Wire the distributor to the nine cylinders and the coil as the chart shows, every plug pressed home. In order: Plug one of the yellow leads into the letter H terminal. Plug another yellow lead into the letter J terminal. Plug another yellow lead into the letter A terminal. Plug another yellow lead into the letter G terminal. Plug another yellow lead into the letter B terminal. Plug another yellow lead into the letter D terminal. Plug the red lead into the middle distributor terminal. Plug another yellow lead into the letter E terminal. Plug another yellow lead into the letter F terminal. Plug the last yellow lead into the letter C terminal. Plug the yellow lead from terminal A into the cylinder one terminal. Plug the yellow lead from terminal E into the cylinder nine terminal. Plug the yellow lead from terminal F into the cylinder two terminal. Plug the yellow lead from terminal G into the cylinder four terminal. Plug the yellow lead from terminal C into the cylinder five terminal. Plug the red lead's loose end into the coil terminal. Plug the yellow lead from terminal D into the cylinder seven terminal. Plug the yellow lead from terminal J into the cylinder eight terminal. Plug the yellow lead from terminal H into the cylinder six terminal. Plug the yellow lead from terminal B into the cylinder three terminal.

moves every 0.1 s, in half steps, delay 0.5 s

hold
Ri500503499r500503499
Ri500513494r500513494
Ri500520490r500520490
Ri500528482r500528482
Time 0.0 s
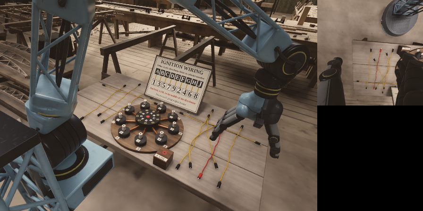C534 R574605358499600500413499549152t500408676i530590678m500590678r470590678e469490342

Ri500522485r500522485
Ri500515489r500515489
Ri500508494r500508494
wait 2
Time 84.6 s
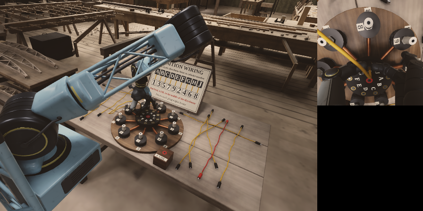C534 R483670482500600505570497571008t500481657i530595676m500512658r470594677e522532395

hold
Rt500512495m500479486
Rt500504499m500492496
Rt500499500m500499500
Rm500501500
R500500500t500499500
Rt500499499m500500499
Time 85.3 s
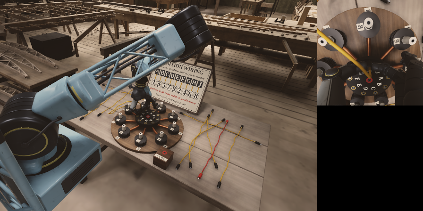C534 R483670482500600505570497571008t500481657i530595676m500512659r470594677e522532395

Rt500497499m500502499
Rt500494501i500510495m500508500r500510495
Rt500493501i500517491m500509500r500517491
Rt500497501i500517490m500506501r500517491
Rt500500501i500516489r500516489
Rt500502500i500514490r500514489
Ri500512491r500512491
R504494496
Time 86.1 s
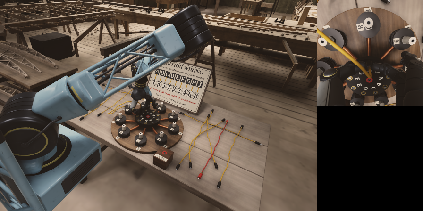C534 R483670482500600505570497571016t500477657i530596676m500516659r470596676e522532395

R509488492i500503497r500504497
R512478486
R514470483i500501499
R517456483i500504496
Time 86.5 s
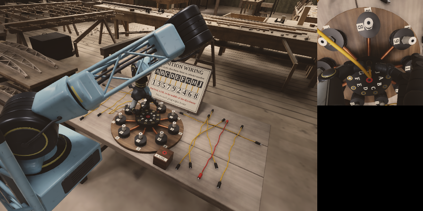C534 R483670482500600505570497571025t500474658i530617663m500522660r470616664e522532395

R516448485
R507450490500500500500i500504497
R500456497
R496454501500502500500i500502498
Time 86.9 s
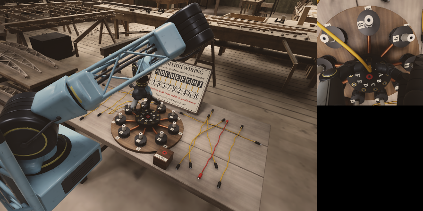C534 R484667481500600505570497571024t500475658i530622659m500522660r470624657e522530392

R490452504500504500500
R479450504501510499500
R465452506500518497500
R445454512500528497500
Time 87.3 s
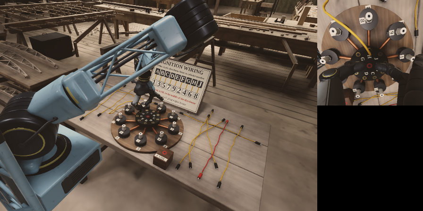C534 R487659478500600505570496571024t500475658i530622659m500522660r470625657e522524385

R429462516501536496500
R415474518503542494500
R405482519503546494500
R399492522500546494500
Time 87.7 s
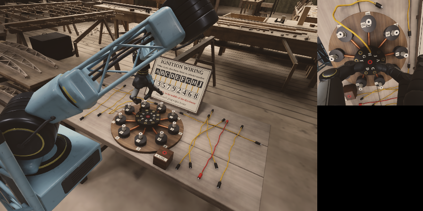C534 R485647478501600506573495568024t500475658i530625657m500522660r470625657e518517382

R398500524500544494500
R401510524500544494500e436498578
R403516521500544494500e441508580
R408524520500544494500
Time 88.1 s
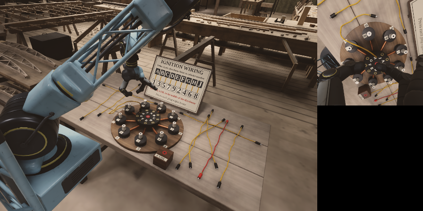C534 R471639481506600507588492547024t500475658i530625657m500522660r470625657e507506389

R408532520500542494500
R412542518497540494500
R419550517497540494500
R433558514499536496500
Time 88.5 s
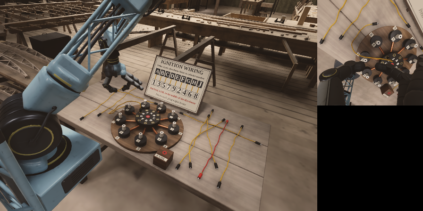C534 R450639486512599504598487515024t500475658i530625657m500522660r470625657e491502405

R447560512500530497500
R465562506499522499500
R477562505499516499500
R486560503500510500500
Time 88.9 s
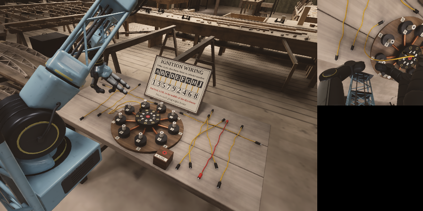C534 R430646490517599498597483483024t500475658i530625657m500522660r470625657e477505423

R493554501
R497546500
R500538500501500499500
R499530499
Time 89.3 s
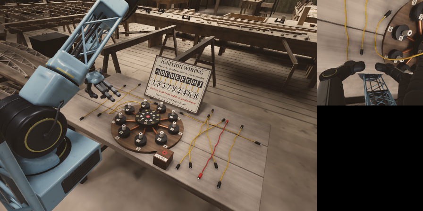C534 R418659492519598492590479462024t500475658i530625657m500522660r470625657e468515437

R500520500
R501512501
R500506500
hold
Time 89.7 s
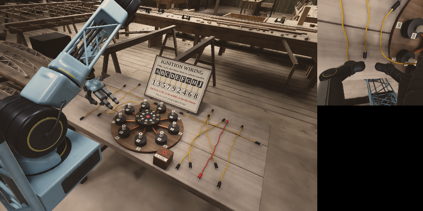C534 R417671493519598490588479458024t500475658i530625657m500522660r470624657e466523444

hold
R500500500
hold
R500502500
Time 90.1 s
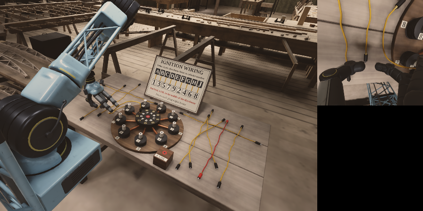C534 R416676493519598491588479457024t500475658i530625657m500522660r470624657e465526446

R500512500499502501500
R500528500
R500540503499504501500
R500542503499504501500
R501542501499504501500
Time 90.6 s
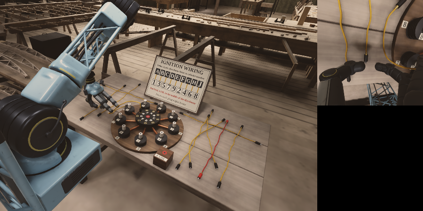C534 R416676493519598491588479457024t500475658i530625657m500522660r470624657e465526446

R501536501
R500528500
R500520500
R501512499
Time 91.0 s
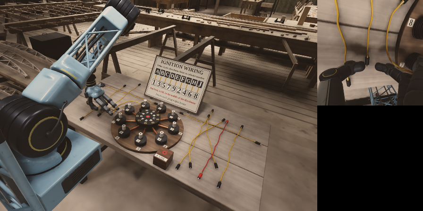C534 R416682493518598489587479456024t500475658i530625657m500522660r470624657e465530449

hold
hold
Rt500500501
Rt500503501m500496500
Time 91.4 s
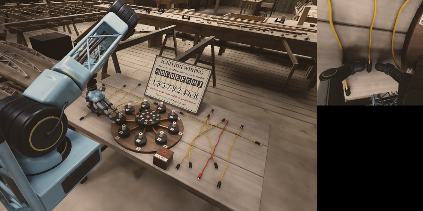C534 R416689494517598488587479455023t500476657i530625657m500522660r470624657e465536452

Rt500504501
Rm500495500
Rt500504501m500495500
hold
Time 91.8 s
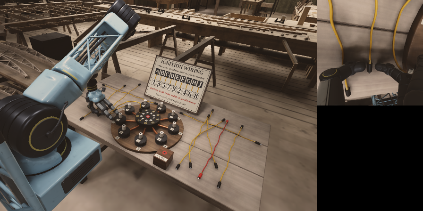C534 R416690494516598489587481455023t500477657i530625657m500522660r470624657e465537452

Rt500503500m500495500
Rt500504500m500495500
hold
Rt500504500m500501500
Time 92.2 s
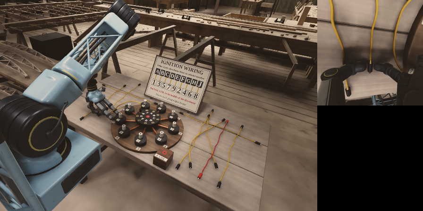C534 R416690494516598490587481455016t500479657i530625657m500518660r470624657e465537452

Rt500501499i500498502m500495497r500499501
R503506497i500496504r500498502
R503504497t500501499i500495504r500497503
Ri500497502m500495498
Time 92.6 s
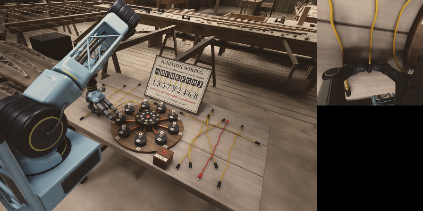C534 R416690494516598489587481455009t500481657i530625657m500514660r470624657e465537452

R501502499r500498502
R501498499
R501492499
R501476499
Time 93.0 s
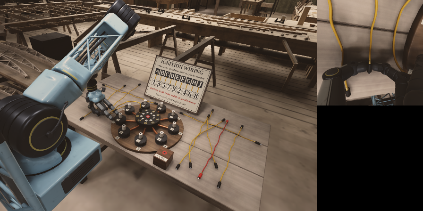C534 R416690494517598489587480455007t500482657i530623659m500513659r470623658e465537452

R501462499
R503448497501500499500t500504499i500504497m500495498r500499501
R504438499503502497500m500494498
R507428499510506496500t500505498i500503497m500493497r500498501
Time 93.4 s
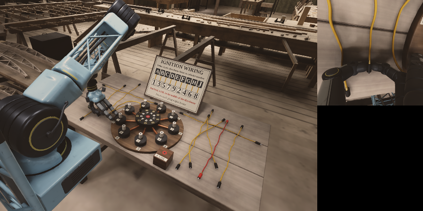C534 R416689494517598489587480455007t500482657i530615665m500512659r470621660e465537452

R510424496516512493500t500506498i500501499m500491496
R513422496523518489500t500506497m500490495r500499501
R513424496530524485500t500507497i500496503r500495504
R511430497533528479500m500488494
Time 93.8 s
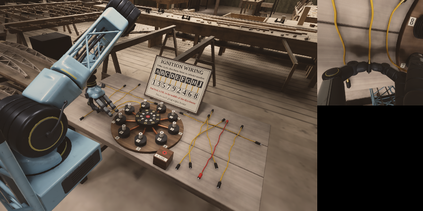C534 R417681493518598490586479454007t500482657i530616664m500512659r470620661e465531449

R510434496533528477500t500508496m500488493r500498502
R510440496532528475500i500496502m500487493r500499500
R511444497530530471500t500509495i500497502m500486492r500499500
R513448496529530467500t500510495i500496503
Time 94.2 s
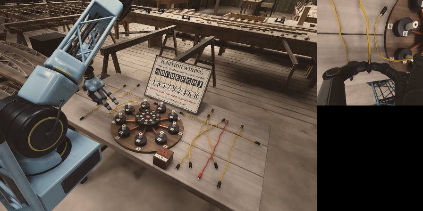C534 R419664493524597501580481443006t500482658i530618663m500512660r470619662e462515440

R511454495526530467500i500496502m500485491r500495503
R514464492523530466500
R517474492522530465500t500511494i500497502m500483490r500495504
R521486488519532462500
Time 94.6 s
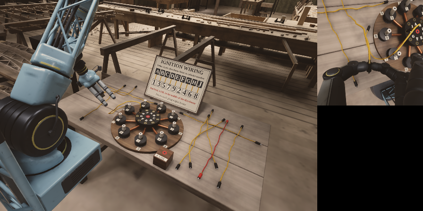C534 R422651493541589517563486423006t500482658i530612667m500512660r470614666e448499432

R523496483516532462500t500512493i500498502m500482489r500496502
R529506481515532461500i500497502m500481488r500498501
R534514475511532459500
R537520472508532459500t500513492m500479487r500498501
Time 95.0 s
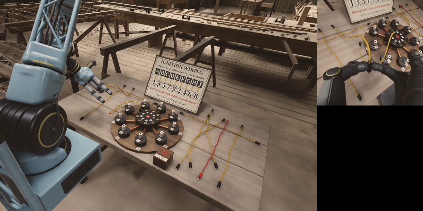C534 R426641491565573521541490409006t500483658i530608669m500512661r470609668e433495432

R539524471508532459500i500498501r500497502
R542524468505532459500i500498501m500478486r500496502
R546524467501532460500t500514491i500497501m500478485r500497502
R547522465499530465500
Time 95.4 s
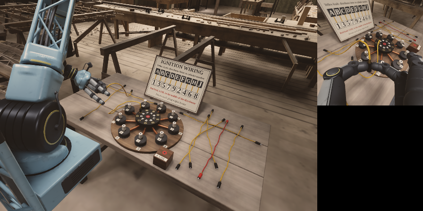C534 R432640488585551511517494402006t500483658i530606671m500512661r470606671e421503441

R546520467499526467500t500515490i500497501m500476484r500497501e467568532
R539522471498520474500e449556522
R529524478496514482500t500516490i500497502m500475483r500497501e447548515
R521530485497510489500e467542512
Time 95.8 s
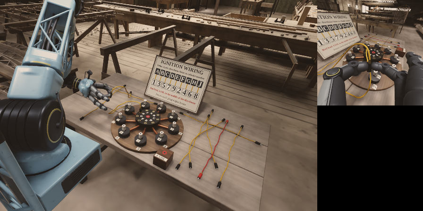C534 R441644481597525492492497400006t500483658i530604672m500512661r470603672e413520452

R516534490500506494500t500517489i500497502m500474482r500498501
R509534495
R504534496t500518488i500497501m500473480r500497502
R501528499
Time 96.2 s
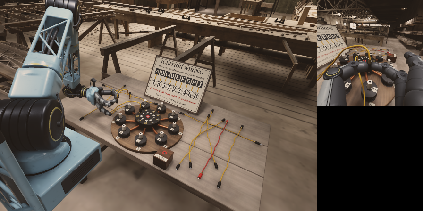C534 R450648474597504475475499403006t500483658i530601673m500512661r470600674e406534459

R501522499
R500514500i500499501m500472480r500498501
R500510500
R500506500
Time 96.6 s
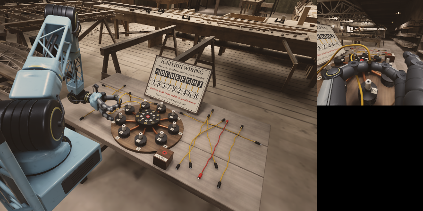C534 R453655472596500471471500404006t500483658i530598675m500512661r470598675e402543462

R501504499
hold
hold
R500500500
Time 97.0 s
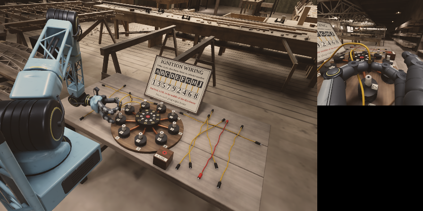C534 R453659472596500471471500404006t500483658i530596676m500512661r470596676e402547463

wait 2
R500506500
R500512500
R501512501
R501510501
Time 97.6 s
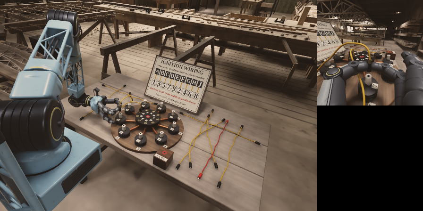C534 R453660472596500471471500404006t500483658i530595676m500512661r470595676e402548464

R500510500
R500510500
R500512500
R500516500
R500516500
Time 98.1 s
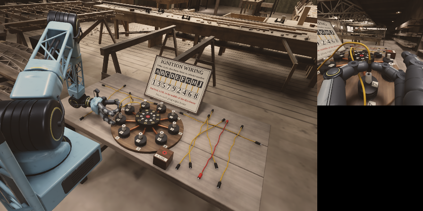C534 R453661472596500471471500404006t500483658i530595676m500512661r470595676e401550464

R500512500
R500508500
hold
hold
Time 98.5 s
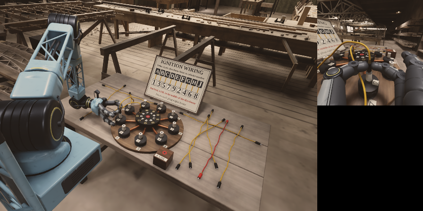C534 R453663472596500471471500404006t500483658i530595676m500512661r470595676e401552465

R499504501t500517489i500501499m500473481r500501499
R499502501t500509493i500511494m500485489r500511494
R500500500t500497498i500519489m500503497r500524485
Rt500490501i500521487m500512499
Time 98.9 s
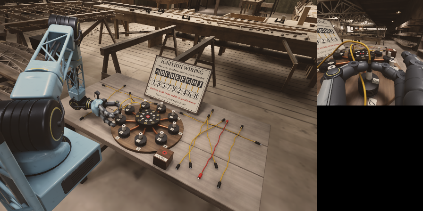C534 R453665472596500471471500404006t500483658i530595676m500512661r470595676e401553465

R497500500503500506500t500488502i500518488m500514500r500516489
R497500500504500513500t500490500i500513489r500510492
R501498499505500517500t500496499i500508493m500505500r500507494
R504500499507500521500m500501500
R503498500508500528500m500499500
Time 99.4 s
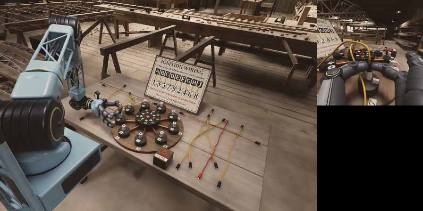C534 R453665472596500471471500404007t500482657i530608669m500513659r470610668e401553465

R501498499509500533500
R504498499511500537500
R503500500512500541500
R504498499513500546500
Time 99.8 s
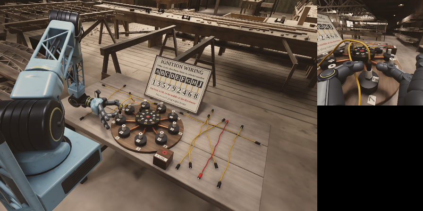C534 R453665472595510471471500404030t500473658i530623658m500525660r470623658e404548464

R504498499515500550500
R504498499513500551500
R506498500513502551500
R506498500515502550500
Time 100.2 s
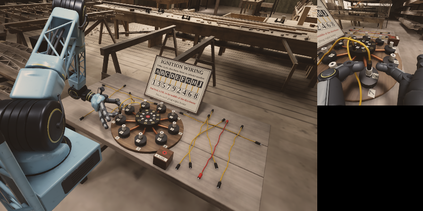C534 R453666472590535473471500404029t500473657i530624657m500524660r470625657e412535460

R506500497515500550500
R506500497515500550500
R504498499513500548500
R506498500513500546500
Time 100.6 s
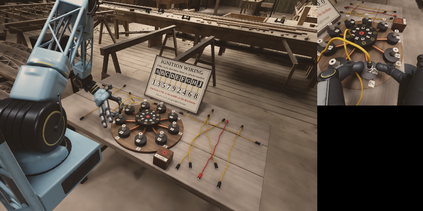C534 R453666472575562478472500404029t500473657i530624657m500524660r470625657e428517450

R504500499511500543500
R504500499509500538500
R504502499509500533500
R504502499508500528500
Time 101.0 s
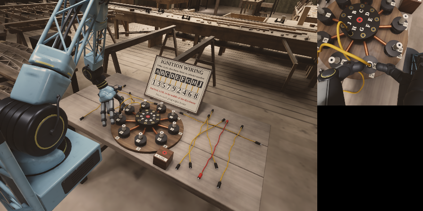C534 R453667472545588487471501404029t500473657i530624657m500524660r470625657e446504437

R503502500507500524500
R503502500505500520500
R501502499504500516500
R501502499503500511500
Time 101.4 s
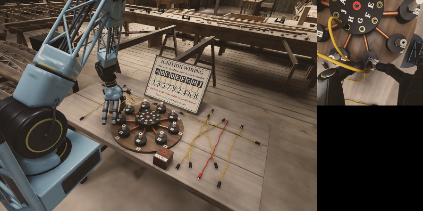C534 R453667472521597493471500404029t500473657i530624657m500524660r470625657e463499425

hold
hold
hold
R499498499t500503500m500497500
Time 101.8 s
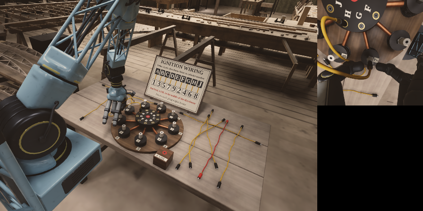C534 R453667472505600499471500404029t500473657i530624657m500524660r470625657e475499417

R500496497t500505500m500495500
Rm500495500
Rt500504500m500495500
Rt500503500m500495500
